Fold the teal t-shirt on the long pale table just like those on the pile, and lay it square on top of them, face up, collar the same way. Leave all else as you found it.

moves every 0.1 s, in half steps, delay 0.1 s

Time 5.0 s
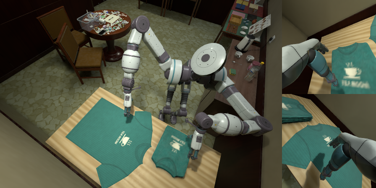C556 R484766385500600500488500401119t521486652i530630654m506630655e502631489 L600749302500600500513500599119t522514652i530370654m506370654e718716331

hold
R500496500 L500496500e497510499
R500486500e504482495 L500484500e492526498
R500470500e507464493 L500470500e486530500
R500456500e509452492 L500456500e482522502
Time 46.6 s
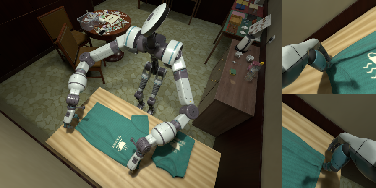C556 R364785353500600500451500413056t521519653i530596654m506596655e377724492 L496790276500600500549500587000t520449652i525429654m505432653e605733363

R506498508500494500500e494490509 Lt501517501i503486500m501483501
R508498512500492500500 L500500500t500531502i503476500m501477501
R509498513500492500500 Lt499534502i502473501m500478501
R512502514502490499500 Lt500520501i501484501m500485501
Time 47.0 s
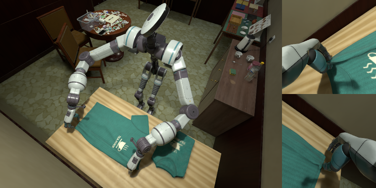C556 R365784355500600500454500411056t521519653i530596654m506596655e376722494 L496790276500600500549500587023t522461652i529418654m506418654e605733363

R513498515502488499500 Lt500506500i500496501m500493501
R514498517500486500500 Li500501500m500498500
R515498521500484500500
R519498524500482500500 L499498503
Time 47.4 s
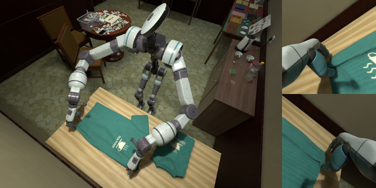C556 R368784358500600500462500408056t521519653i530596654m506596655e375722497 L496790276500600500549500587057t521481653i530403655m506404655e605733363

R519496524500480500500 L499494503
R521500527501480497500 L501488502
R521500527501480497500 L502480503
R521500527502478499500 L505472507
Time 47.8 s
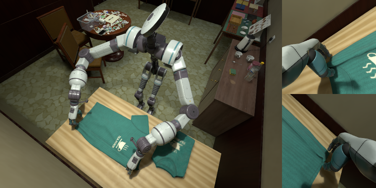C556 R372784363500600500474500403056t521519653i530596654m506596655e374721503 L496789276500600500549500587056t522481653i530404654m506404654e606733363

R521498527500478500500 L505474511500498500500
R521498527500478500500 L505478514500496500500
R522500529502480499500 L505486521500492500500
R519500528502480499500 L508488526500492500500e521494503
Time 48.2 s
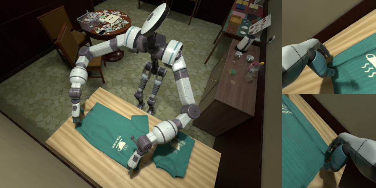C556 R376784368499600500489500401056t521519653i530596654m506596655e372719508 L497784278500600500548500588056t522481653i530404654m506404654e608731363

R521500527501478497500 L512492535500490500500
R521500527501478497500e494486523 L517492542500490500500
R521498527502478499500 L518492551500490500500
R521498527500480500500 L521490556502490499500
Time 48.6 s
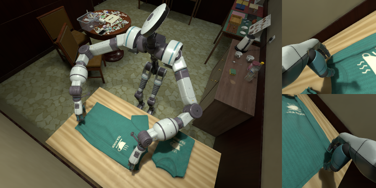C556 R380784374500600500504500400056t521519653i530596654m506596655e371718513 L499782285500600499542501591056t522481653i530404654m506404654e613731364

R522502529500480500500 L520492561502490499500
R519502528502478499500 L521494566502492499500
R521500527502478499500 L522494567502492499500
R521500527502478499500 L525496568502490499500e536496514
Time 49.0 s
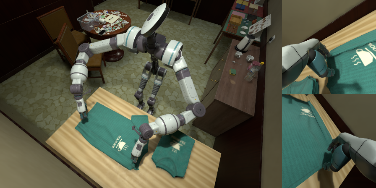C556 R384784379499600500518500402056t521519653i530596654m506596655e371716517 L503780297500600499536501593056t522481653i530404654m506404654e620732367

R521502527502480499500 L525496568502490499500e536494514
R521502527501480497500 L523496569502490499500e533496514
R521502527501480497500 L523498569502490499500
R519504528502478499500 L522500565502490499500
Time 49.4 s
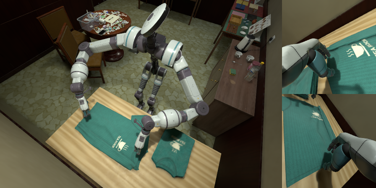C556 R388784385499600500532500405056t521519653i530596654m506596655e371715520 L508779310499600499529501596056t522481653i530404654m506404654e628731370

R518502526500478500500 L522500560502492499500
R521504527500478500500 L521500559502492499500
R521506527502480499500 L519502557502492499500
R521506527502480499500 L520504554502490499500e517498510
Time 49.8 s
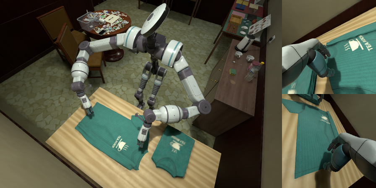C556 R392784390499600499546500411056t521519653i530596654m506596655e371715524 L512779323499600499523501597056t522481653i530404654m506404654e633732373

R521506527502480499500 L519504553502490499500
R521506527502478499500 L517506554502492499500
R519508528502478499500 L518510555502492499500
R518508526500480500500 L519508553500492500500
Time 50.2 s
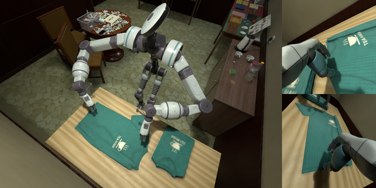C556 R396785395500600500557500418056t521519653i530596654m506596655e371715526 L516779333499600500517501599056t521481653i530404654m506404654e637732376

R519508528500480500500 L519510553500492500500
R521510527502480499500 L519512553501492497500
R521510527502478499500 L519514553502490499500e508506509
R520510525502480499500 L518514551502490499500e508504509
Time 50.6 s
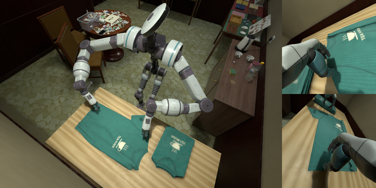C556 R400787401499600499569500428056t521519653i530596654m506596655e371715528 L520781345499600499511501599056t521481653i530404654m506404654e640734379

R517510525500480500500 L518516551502492499500e510508510
R516508523500482500500 L517516554502492499500e506512513
R516510523502484499500 L520518554500492500500
R515506519502486499500 L520518551499492498500
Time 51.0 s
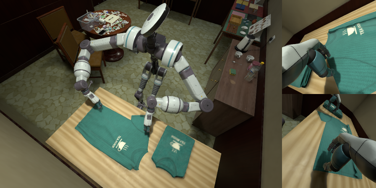C556 R404789406500600499579500438056t521519653i530596654m506596655e371716529 L524785355499600500505500600056t521481653i530404654m506404654e642735381

R514508517502486499500 L519520550501492497500
R512506514500488500500 L515520548502492499500
R509506513500490500500e497494499 L514518541500492500500
R507504510500492500500 L513516537500494500500
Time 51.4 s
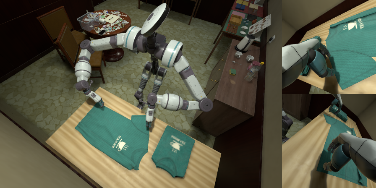C556 R407790410500600500584500446056t521519653i530596654m506596655e371716530 L528788365500600500499500600056t521481653i530404654m506404654e643738385

R506504508502494499500 L509512528500496500500e501506504
R505502507502494499500 L507508517502496499500
L503504508
L501502504
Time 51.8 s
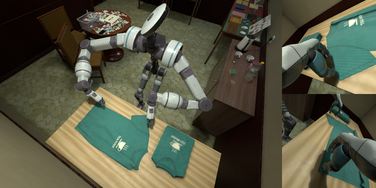C556 R408791412500600500587500450056t521519653i530596654m506596655e371715530 L530790371499600499495501600056t521481653i530404654m506404654e644740386

hold
hold
hold
R498504501 L497504499
R497510499 L496510501
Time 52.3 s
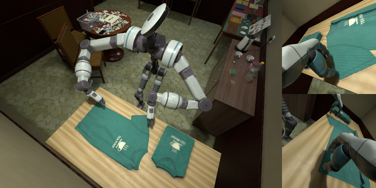C556 R408791412500600500587500451056t521519653i530596654m506596655e371715530 L530791371500600500495500600056t521481653i530404654m506404654e644740386

R497516499 L494514502
R497518499499500503500 L492516503
R497518499 L489518502
R497518499 L489518502
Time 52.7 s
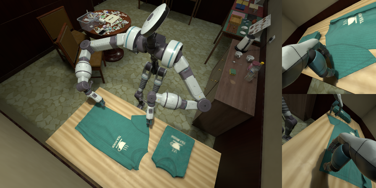C556 R408794412499600500587501451056t521519653i530596654m506596655e371716530 L528794372500600500495500600056t521481653i530404654m506404654e643742386

R496518498 L491518501500502500500
R496518498 L491518501
R499516498 L492516503
R499512498 L494510502
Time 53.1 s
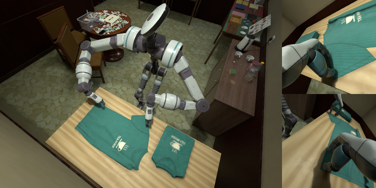C556 R407798411499600500587501451056t521519653i530596654m506596655e372718529 L527797372500600500496500600056t522481653i530404654m506404654e641745387

L498506501
R500502500
hold
L500500500
hold
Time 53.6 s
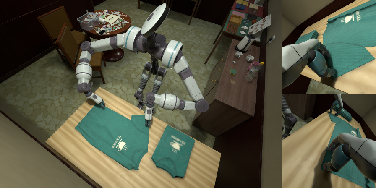C556 R407799411499600500587501451056t521519653i530596654m506596655e372719529 L526798372500600500496500600056t521481653i530404654m506404654e640746387

R500502500
R500504500 L500504500
R500506500 L500506500
R500506500 L500506500
R498506501 L500506500
Rt500501500 L500506500
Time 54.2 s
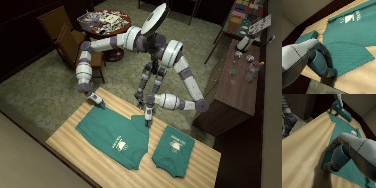C556 R407799411499600500587501451056t521519653i530596654m506596654e372719529 L526799372500600500496500600056t522481653i530404654m506404654e640746388

Rm500501500 L500508500
R500506500
L500506500
Ri500500501
R500508500 L499504498
hold
R500506500i500499500 L499506498t500499500
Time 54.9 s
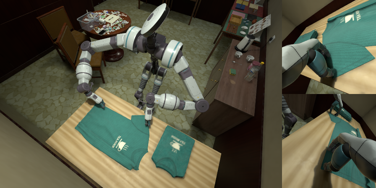C556 R407799411499600499587500451056t521520653i530596655m506596654e372719529 L526799372500600500496500600056t521480653i530404654m506404654e640746388

R502506499t500508499i500494499m500498500 L499506496t500492499i500504500m500502500
R503506498t501519497i500487498m500494499 Lt501481497i500512499m500506499
R505506497t503531493i500480496m500490498 L500504493t503468493i500520496m500510498
R505506497t503535490i500476494m500487497 L500504493t504463489i500524494m500514497
R503504498t502523493i500483496m500489498 L500504493t503474493m500512498
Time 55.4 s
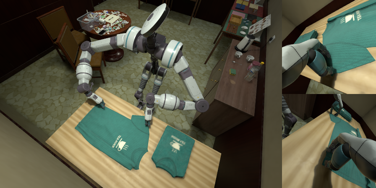C556 R408800411499600500587500451031t522536650i530584653m506591653e372719528 L526799372500600500496500600033t522465651i530415653m506410653e640746388

R503502498t500509498m500491499 L499502496t500491498i500509499m500508499
R503504498t500500502i500497501m500495501 L499502496t499502502i500503501m500504501
R506504498t499496503i500499501m500498502 L501502494t499506503i500501501
R503506498t499494503i500500501 L501506494t499508504i500499502m500501502
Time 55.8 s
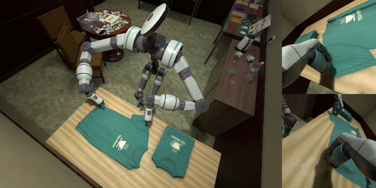C556 R408800410499600500587501451004t523552647i530573651m506579652e372720528 L526800371500600500496500600001t524446647i530428651m506422652e640746388

R503506498t499494503i500501501 L501506494t499507503i500497501m500499501
R503506498t499491503i500504502m500503502 L501506494t499510503i500494502m500497502
R505508497t499489504i500506502m500503502 L500508493t499511504i500492503
R505508497t499488503i500506502 L500506493t498512504m500497502
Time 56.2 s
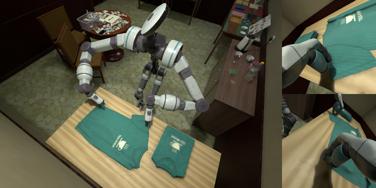C556 R409800410499600500587501451007t523548650i530573653m506577653e372720527 L526800370500600500496500600007t523452650i530427652m506423653e641746388

R505508497t499493502i500503501m500500501 L501508494t499508503i500497502m500500501
R503508498t500498501i500499500m500501501 L501508494t499501501i500499500
R503508498t501508499i500494499m500498500 L501508494t500492498i500505498m500504499
R505508497t502518494i500488496m500495498 L500508493t501484495i500509497m500506498
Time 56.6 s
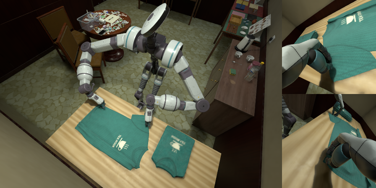C556 R410800409499600500587501451015t522542652i530576654m506578654e372720527 L526799369500600500496500600013t522456652i530425654m506422654e641745387

R507506495t503529488i499481492m500491496 L502506492t503475490i500515494m500509496
Rt503528487i499482492m501490496 L502504492t503475489i499516494m500509497
R504504495i499482492 L500502493t503475488i499517493m500507497
R505504497t504526488 L500504493t503475488i499518493
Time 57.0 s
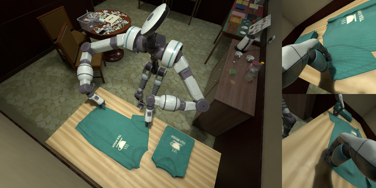C556 R411800409499600500587501451000t522551649i529571652m506573651e372720526 L526800368500600500496500600000t522447649i530430652m506431651e641745387

R505506497t504526488i501480492m500493498 L500504493t504475488i500520492m500504499
R505506497t504527488i501480492 L502504492m500504500
R505506497i500479492 L500506493t505480490
Rt503528487i498479491m500492497 L499506496t505479490i498518492m501505498
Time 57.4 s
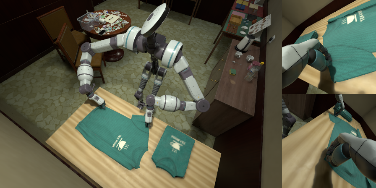C556 R412800408499600500587501451000t523552650i531571653m506572652e372721526 L526800367500600500496500600000t521440647i531432652m506434650e641745387

Ri499478491m500491497 Li498519492
hold
Rt505529487 Lt506478489m500505498
Ri500477490m501491496 Li500520491
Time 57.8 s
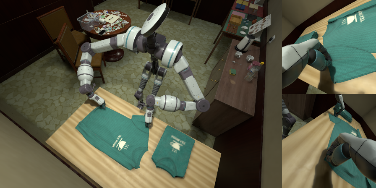C556 R412800408499600500587501451000t522552650i529571653m506571653e372721526 L526800366500600500496500600000t520441648i529432653m506434651e641745387

Rt504530486 Lt506477489
Li499520491
Rm500491496 Lm501506498
Rm500491496 Li499521491
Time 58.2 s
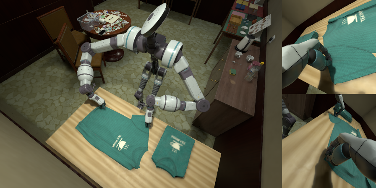C556 R412800408499600500587501451000t523552650i533570653m506570653e373721526 L526800366500600500496500600000t520440648i531432653m506435651e641745387

Lt507476488
Rt504530485
Ri496478490 Li501522490m501507497
L500506500i501523490
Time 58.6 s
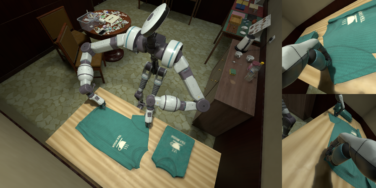C556 R412800408499600500587501451000t522552650i533569653m506570652e373721526 L526800366500600500496500600000t519440648i528431653m506434652e641745387

R499504498 L500500500
R499498498i493480491m501492497 L499492498
R499492498 L496484498t505476488m500508496
R499488498i495479490 L496476498
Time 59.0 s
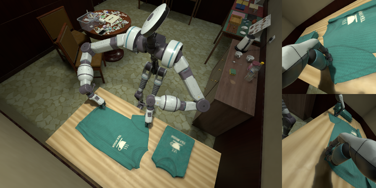C556 R412800408499600500587501451000t521554650i534568653m506569652e372721526 L526799366500600500496500600000t521439648i533433653m507435652e641744387

R499490498t508529486i501477490m501490496 L499482498t505476487
Rm501489495 Lt505476487
R500500500 L500500500
Rt506529486i492481491m501489495
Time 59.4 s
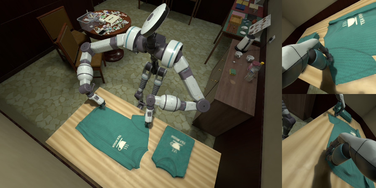C556 R412798408499600500587501451000t520555650i537565653m506570654e372720526 L526796366500600500496500600000t521439649i534433653m506435652e641744386

R500500500t507529486i491485493m501488495 L500500500t503482491i496517493m500506498
Lt502489494i496512495m500503499
Ri491484492m500487494 Lt501495497i497508497m500501500
Rt508529486 Lt500502500i497503499m500499501
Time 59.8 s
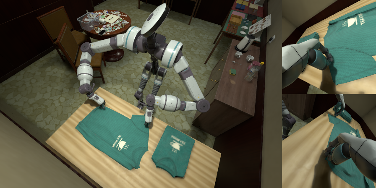C556 R412798408499600500587501451000t518556650i536563653m506572654e372720526 L526796366500600500496500600000t521439649i534434654m505435653e641744386

Ri495481491 Lt500508502i499499501m499497502
Rt512529486i499479490 Lt500509502i499497501m499496501
Rm503484493 Lt500509502i501497501m499496501
Ri501478489 Lt500514503i502490502m500490502
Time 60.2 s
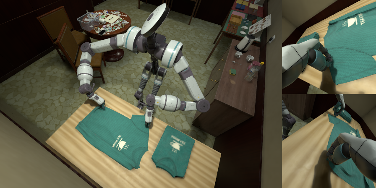C556 R412798408499600500587501451000t512556649i528566653m504574655e372720526 L526796366500600500496500600000t520446650i532432655m505432654e641744386

L499500503t500526503i500477502m500478502
L499500506t500532501i499477500m501474500
Rm501483492 L499500506t501525500i498478499m501483499
L499500506m501488499
